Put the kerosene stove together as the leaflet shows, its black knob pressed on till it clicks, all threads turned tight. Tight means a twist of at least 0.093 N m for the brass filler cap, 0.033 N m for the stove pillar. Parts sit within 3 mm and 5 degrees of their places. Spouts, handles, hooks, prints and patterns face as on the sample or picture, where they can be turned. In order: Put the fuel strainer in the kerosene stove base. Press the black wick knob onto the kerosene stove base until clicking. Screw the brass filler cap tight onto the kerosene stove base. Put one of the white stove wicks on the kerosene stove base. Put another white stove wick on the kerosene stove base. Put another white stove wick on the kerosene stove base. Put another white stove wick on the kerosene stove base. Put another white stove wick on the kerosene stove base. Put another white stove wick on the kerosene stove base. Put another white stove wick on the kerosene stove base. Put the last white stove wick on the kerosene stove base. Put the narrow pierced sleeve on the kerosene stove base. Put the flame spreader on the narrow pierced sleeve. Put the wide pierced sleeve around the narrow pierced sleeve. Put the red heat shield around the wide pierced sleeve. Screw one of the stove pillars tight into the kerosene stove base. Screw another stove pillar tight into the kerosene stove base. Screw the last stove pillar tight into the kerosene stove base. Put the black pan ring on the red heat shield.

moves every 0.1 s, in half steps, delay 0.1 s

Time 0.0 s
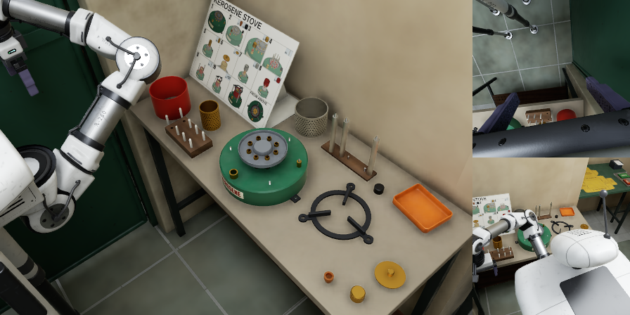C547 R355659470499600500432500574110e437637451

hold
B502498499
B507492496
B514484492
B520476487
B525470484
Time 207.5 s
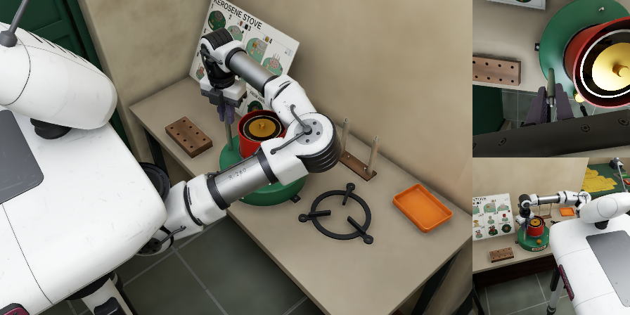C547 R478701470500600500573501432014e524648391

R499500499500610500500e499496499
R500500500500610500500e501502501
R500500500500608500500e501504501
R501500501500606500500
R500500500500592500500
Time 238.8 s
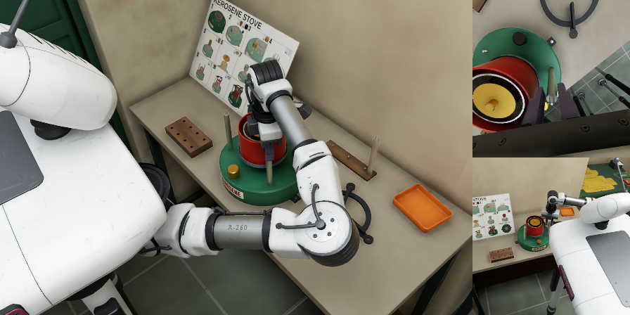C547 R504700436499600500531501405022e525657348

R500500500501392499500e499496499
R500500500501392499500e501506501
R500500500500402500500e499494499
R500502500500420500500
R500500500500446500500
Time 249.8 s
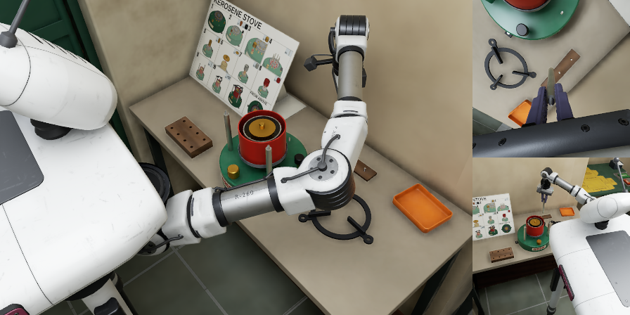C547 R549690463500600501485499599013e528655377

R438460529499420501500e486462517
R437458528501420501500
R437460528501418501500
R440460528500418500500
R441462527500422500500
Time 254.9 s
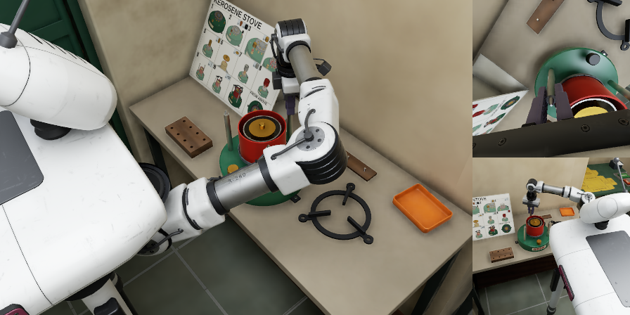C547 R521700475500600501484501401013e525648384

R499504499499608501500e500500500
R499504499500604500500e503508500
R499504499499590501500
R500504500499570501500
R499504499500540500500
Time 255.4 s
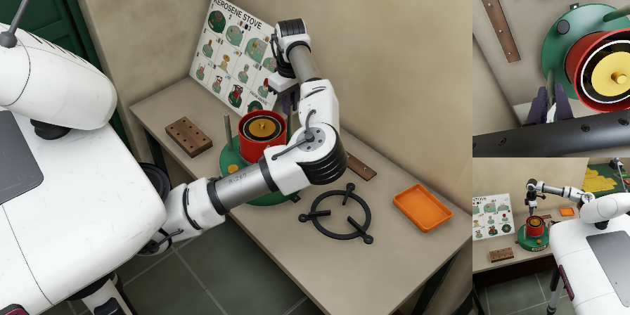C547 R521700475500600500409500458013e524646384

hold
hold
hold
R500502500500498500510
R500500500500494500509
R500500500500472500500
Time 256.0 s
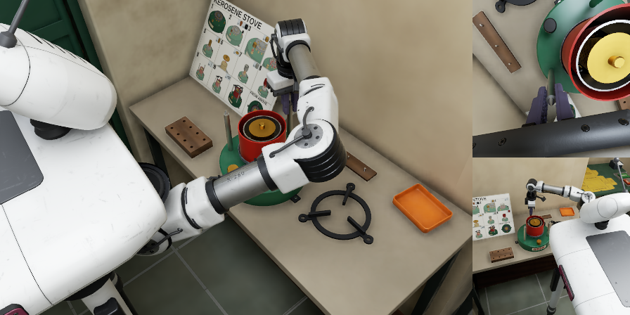C547 R521700475500600501407500463013e524645384

R500500500500444500500
R499500501500416500500
R499500501500398500500
R501500501500392500500e511534503
R500500500500390500500
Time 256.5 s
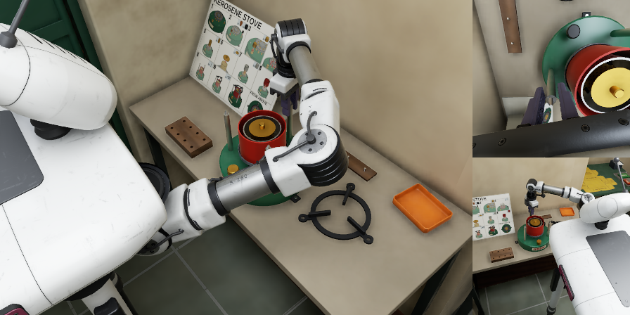C547 R521700475500600501451500413022e526651385

R500500500500390500500
R500500500500390500500
R499500501500390500500
R500500500500390500500
R500500500501390499500
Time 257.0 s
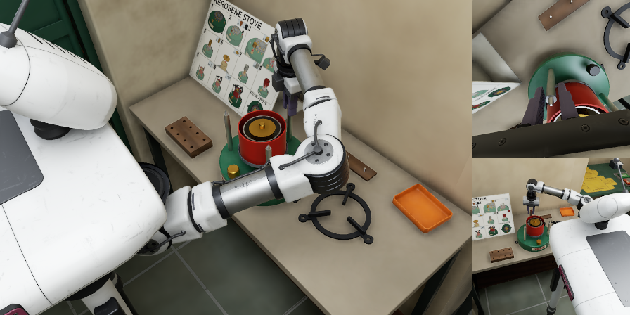C547 R521700475499600500559501419022e528657386

R500500500500390500500e500500500
R500500500500390500500
R500500500500390500500
R500502500500390500500e501506501
R501500501500390500500e497486497
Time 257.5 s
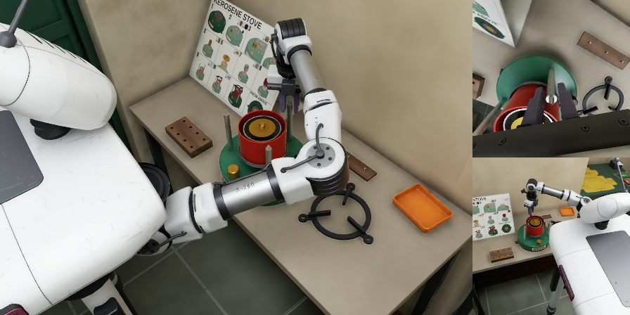C547 R521700475500600501600500499022e528659386

R500498500500390500500
R500500500500390500500
R500502500500390500500e501508501
R500500500500390500500e497488497
R500498500500390500500
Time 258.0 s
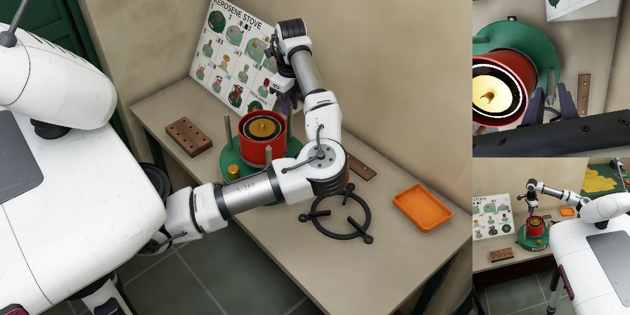C547 R521700475500600500553500585022e528658386

R500500500500390500500
R500502500500390500500e500500500
R500500500500390500500e497486497
R500498500500390500500
R500500500500390500500
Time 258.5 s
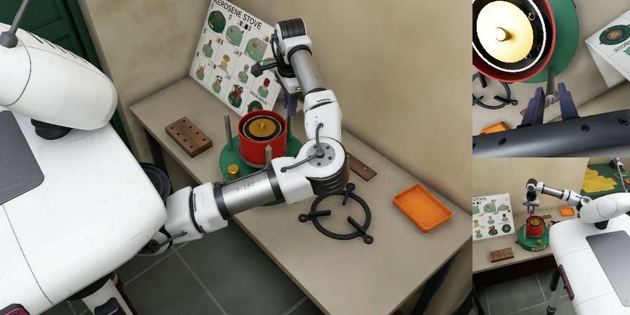C547 R521700475500600501454499589022e528658386

R500502500500390500500
R500500500500394500500
R500500500500408500500
R500500500500430500500
R500500500500460500500
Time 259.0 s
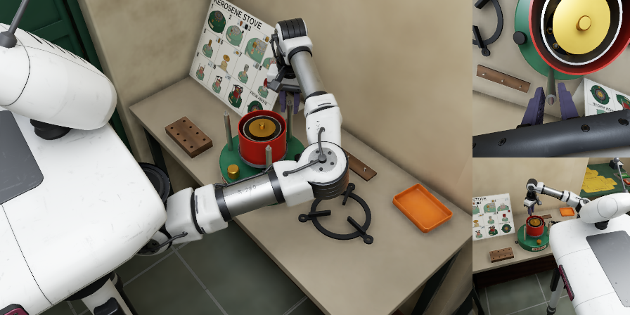C547 R521700475499600501401499511022e529663387

hold
hold
R500500500500500500485
hold
hold
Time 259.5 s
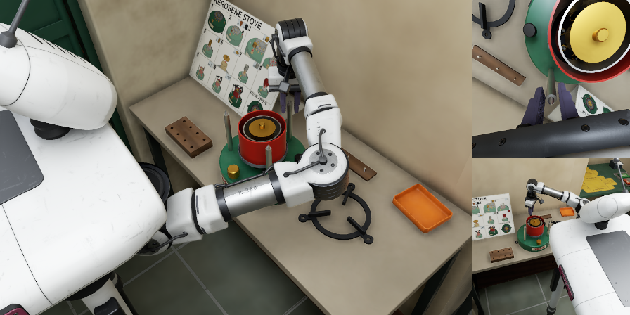C547 R521700475499600501400499504014e529663387

hold
hold
hold
R500500500500506500500
R500500500500528500500
R500500500500556500500
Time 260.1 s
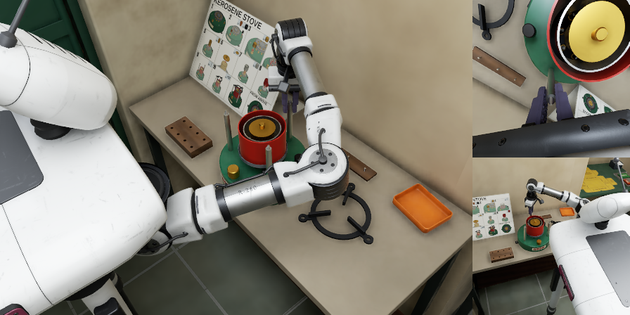C547 R521700475499600501402499519014e529663387

R500502500500582500500e493460490
R500502500500602500500
R500502500500610500500e490460493
R500502500500610500500
R500502500500610500500e496484499
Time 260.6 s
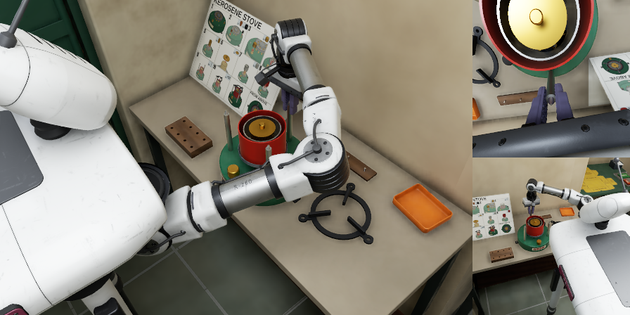C547 R521700475500600501450499587014e527653385

R500502500500612500500
R500502500500612500500
R500502500500612500500
R500502500500612500500
R500502500500610500500e496488499
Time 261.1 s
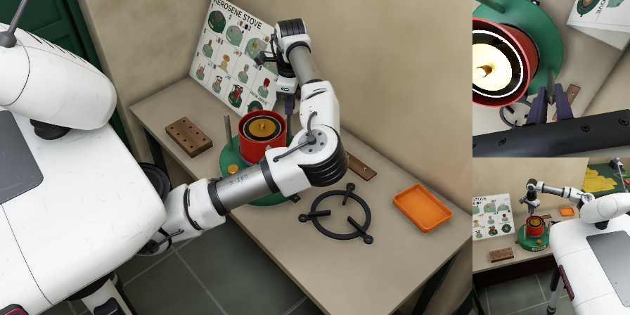C547 R521700475500600501559499581014e525647384

R500502500500610500500e500500500
R500502500501612501500e504512501
R500502500501612501500
R500502500500610500500e500502500
R500502500500612500500e503508500
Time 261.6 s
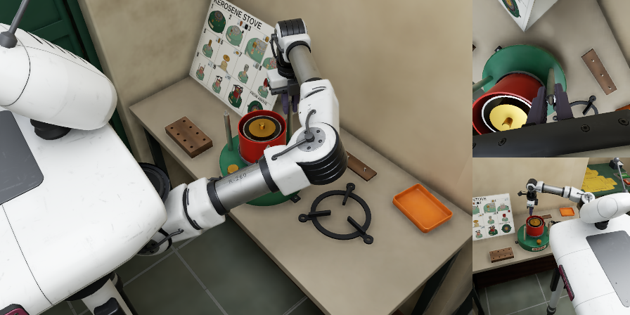C547 R521700475500600500600500501014e525647384

R500502500500612500500
R501502501500612500500e501504499
R501502501500612500500
R501502501500610500500e499496499
R500502500501610499500e504508499
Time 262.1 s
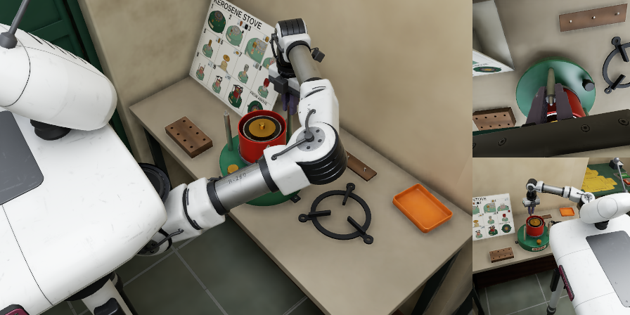C547 R521700475499600500551501414013e525647384

R500502500501612499500
R501502501500612500500e500500500
R501502501500612500500e501506501
R503502500500612500500
R501502499500612500500e501502499
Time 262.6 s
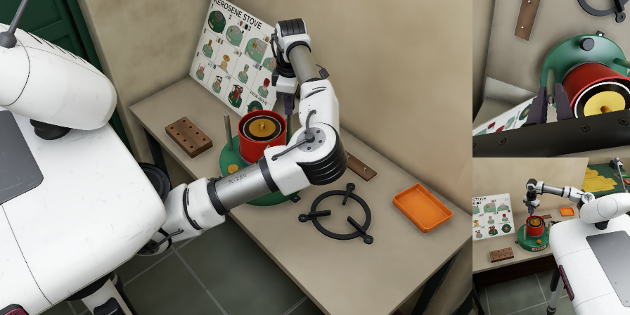C547 R521700475499600501451500413013e525647384

R501502499500608500500e503506500
R501502499500592500500
R501502499500572500500
R501502499500540500500
R501502499500514500500
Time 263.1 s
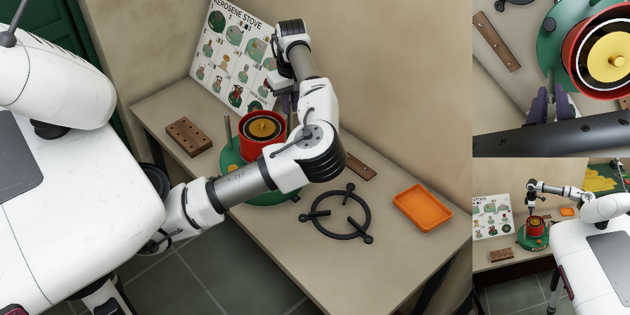C547 R521700475500600501405500469013e524645384

hold
hold
R501502499500498500510
R501502499500498500508
hold
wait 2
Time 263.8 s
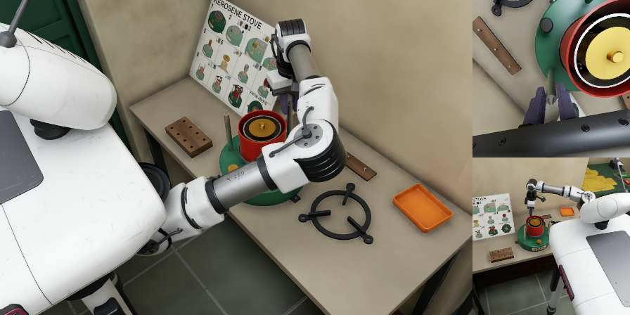C547 R521700475499600501405500470023e524645384

hold
R499500501500496500500
R499500501500472500500
R500500500500444500500
R500500500500416500500
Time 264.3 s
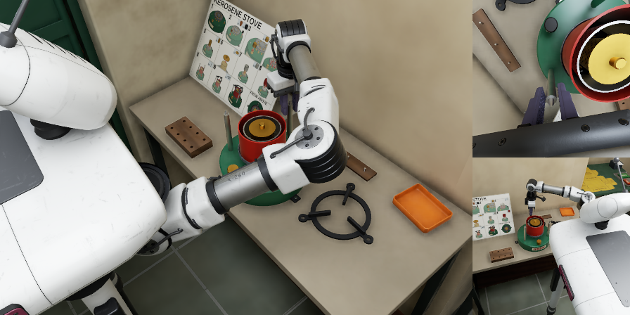C547 R521700475499600501413500451021e525647384

R500500500500398500500e510530504
R500500500500390497500
R500500500501390499500
R500500500500390500500
R500500500500388500500
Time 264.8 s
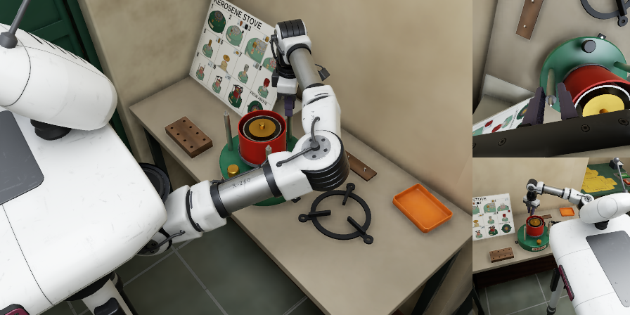C547 R521700475500600501494501400021e527654385

R499500501500388500500
R500500500499388499500e507528507
R500500500499388499500
R500500500500390500500e501506501
R500500500500390500500e497490497
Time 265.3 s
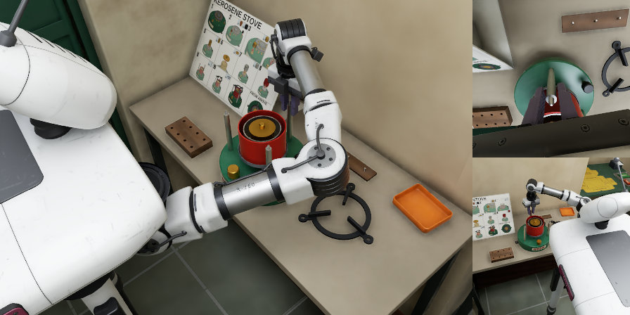C547 R521700475500600500584500445021e528659386

R500500500500388500500
R500500500500388500500
R501502501500390500500e499492499
R500500500500390500500
R500498500500388500500
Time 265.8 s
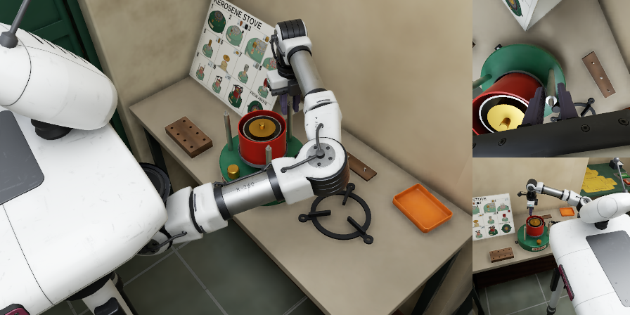C547 R521700475500600501584500554021e528658386

R500502500500388500500e501508501
R500500500500388500500e497488497
R500498500500388500500
R500500500500390500500
R500502500500390500500e500498500
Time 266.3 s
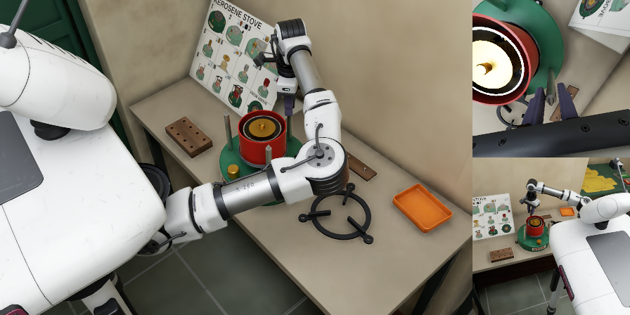C547 R521700475500600501506499600021e528660386

R500500500500388500500e497484497
R500498500500388500500
R501500499500388500500
R500502500500388500500
R500500500499392499500
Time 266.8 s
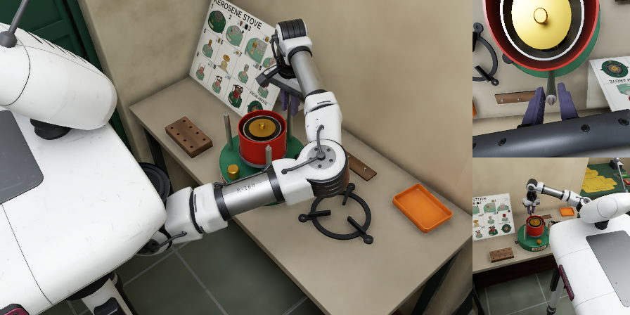C547 R521700475499600501417499555021e529661386

R500500500499408499500
R500500500500428500500
R500500500500460500500
R500500500500486500500
hold
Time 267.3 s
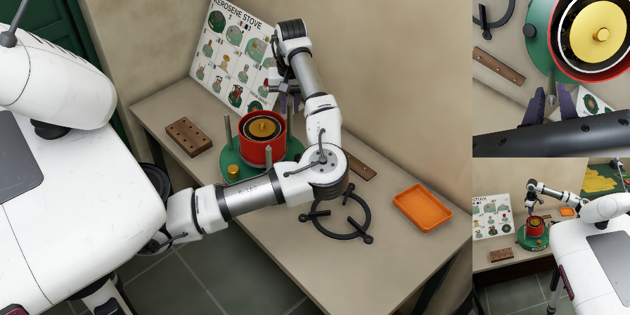C547 R521700475500600501400500504021e529663387

R500500500500500500486
hold
hold
hold
hold
R500500500
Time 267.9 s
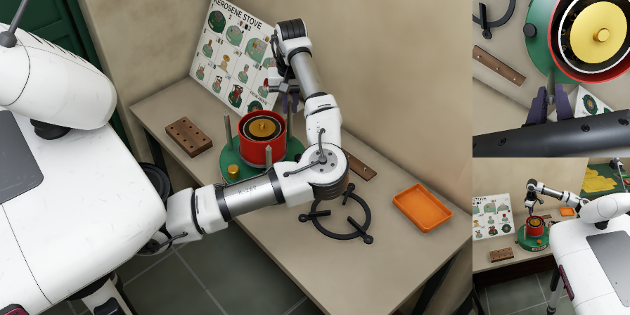C547 R521700475500600501400500504014e529663387

R500500500500506500500
R500500500500528500500
R500500500500556500500
R500500500500582500500e494468492
R500500500500602500500e490450487
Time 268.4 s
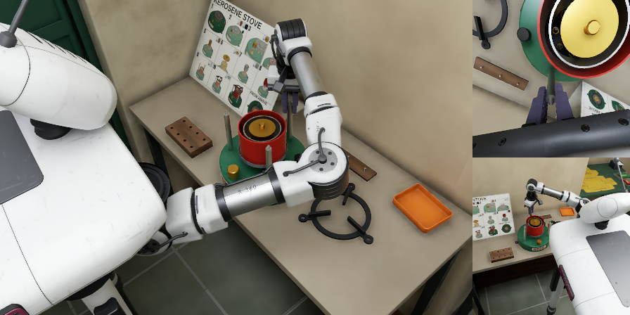C547 R521700475500600501409500542013e529660386

R500500500500610500500
R500500500500612500500
R500500500500612500500
R500500500500610500500e497490497
R500500500500610500500
